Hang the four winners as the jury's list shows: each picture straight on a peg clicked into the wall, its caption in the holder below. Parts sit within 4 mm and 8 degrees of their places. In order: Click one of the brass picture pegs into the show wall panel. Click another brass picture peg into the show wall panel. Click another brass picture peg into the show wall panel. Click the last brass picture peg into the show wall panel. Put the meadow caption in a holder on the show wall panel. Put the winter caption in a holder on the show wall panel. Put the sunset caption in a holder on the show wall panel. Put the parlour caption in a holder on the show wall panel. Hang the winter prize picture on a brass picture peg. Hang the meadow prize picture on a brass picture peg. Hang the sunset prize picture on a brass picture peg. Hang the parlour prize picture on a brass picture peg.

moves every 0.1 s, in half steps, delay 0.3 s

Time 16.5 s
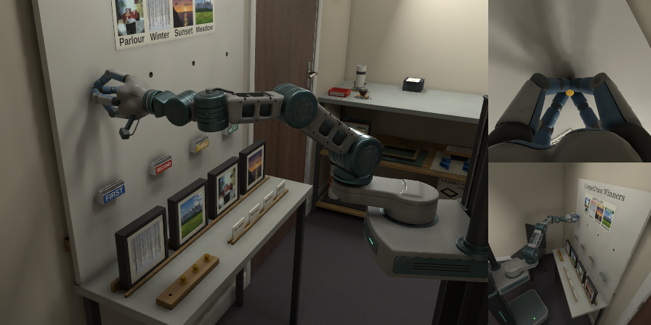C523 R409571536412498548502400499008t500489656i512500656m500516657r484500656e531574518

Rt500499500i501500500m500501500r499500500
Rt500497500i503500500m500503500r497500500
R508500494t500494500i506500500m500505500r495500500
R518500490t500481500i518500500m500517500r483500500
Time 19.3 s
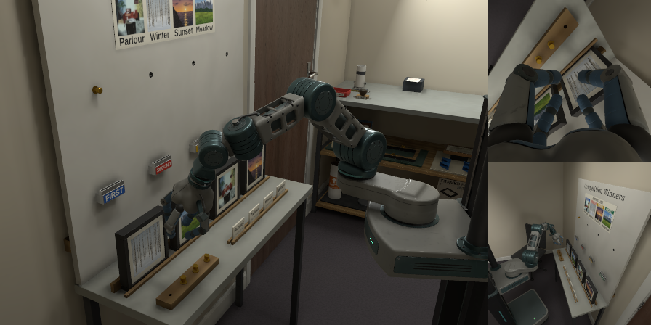C523 R461656507467592519419462545044t500468657i532500658m500532657r468500658e542572524

R487566505484498472500
R488548507487498479500
R491526504492500491500
hold
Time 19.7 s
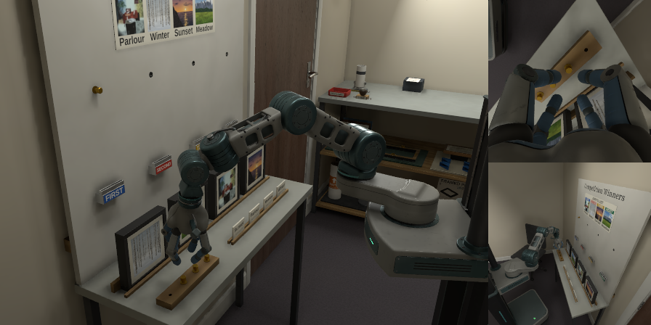C523 R462675506490599506413489549044t500468657i532500658m500532657r468500658e530582527

hold
hold
R500500500
R500510500t500504501i494500500m500496501r505500500
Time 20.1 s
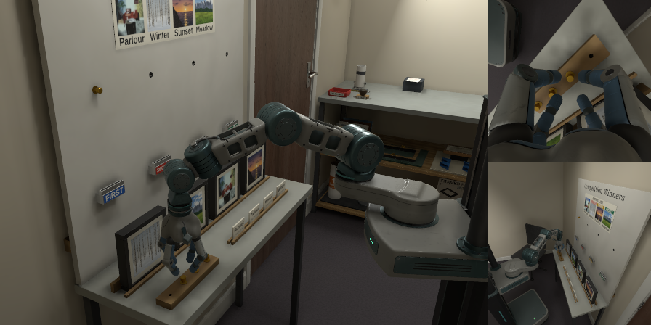C523 R461682507500600500413500548044t500468657i532500658m500532657r468500658e524589529

R500530500
R498542501t500504500i494500500m500495500r505500500
R500544500t500506500i494500500m500494500r505500500
R500534500t500506500i494500500m500494500r505500500
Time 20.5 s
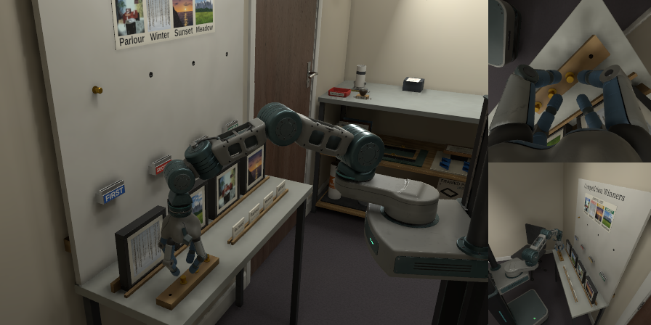C523 R461684507500600500413500548039t500471658i528500658m500529658r471500658e523590529

R500524500t500505500i494500500m500495500r505500500
R498512501t500506500i494500500m500494500r505500500
Rt500506500i494500500m500494500r505500500
Rt500506500i494500500m500494500r505500500
